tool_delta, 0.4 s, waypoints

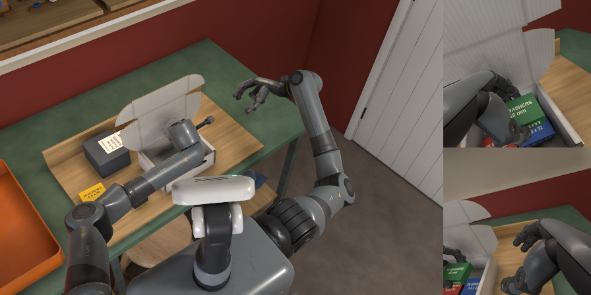R 131 958 1022, -69 64 -34, -43 1 90, 59, tips 17 9 124, 27 85 125, 6 85 125, -13 40 67. L -57 1039 917, 26 94 22, 64 0 -76, 47, tips 16 -16 123, 26 -78 125, 6 -79 124, -14 -42 57. Base. Camera 1167, 5 76 65, 100 -6 0

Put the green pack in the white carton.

R500500500500500500501t500499500i500500500m500501500r500500500 L484500546500500501485t501487498i499510499m500505499r500500500 B500500500
